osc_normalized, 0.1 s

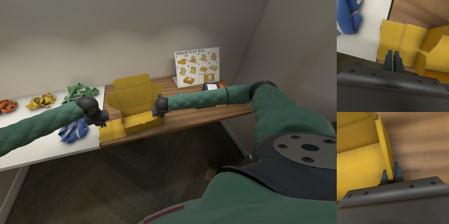R 714 -277 26, 46 -6 -89, -13 -99 0, 9. L 741 76 88, 20 -2 -98, -12 -99 0, 6. Camera 135 -40 717, 60 -33 -73, -48 -88 0

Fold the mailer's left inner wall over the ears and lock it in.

[0.000, 0.001, 0.000, 0.000, 0.000, 0.000, 1.00, 0.036, 0.118, -0.080, 0.012, 0.092, 0.006, 1.00]
